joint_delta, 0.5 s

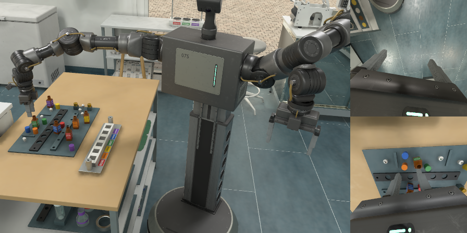R joints 97 71 -129 45 -66 24 -55, 381 -779 124, 1 0 -100, -83 -56 -1, 41. L joints -21 137 25 110 -69 39 137, 435 436 421, 0 0 -100, 0 100 0, 110. Torso joints 792. Base. Camera 1307 474 990, -77 -37 -52, -46 89 4

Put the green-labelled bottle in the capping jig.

R463496497467521530500500 L500501501500500500501500 B500500500
